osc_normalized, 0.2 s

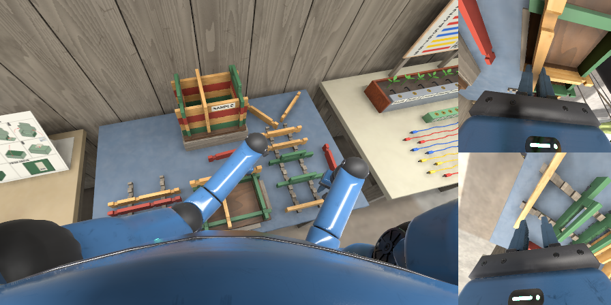R 349 -384 116, 0 0 -100, 55 84 0, 29. L 419 -21 132, -7 30 -95, -97 -23 0, 14. Base. Head 0 62. Camera 95 0 927, 47 0 -88, 0 -100 0

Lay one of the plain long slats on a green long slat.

[0.000, 0.000, 0.000, 0.000, 0.000, 0.000, 0.39, 0.003, -0.005, -0.009, 0.000, 0.000, 0.000, 1.00, 0.000, 0.000, 0.000, 0.000, 0.000]
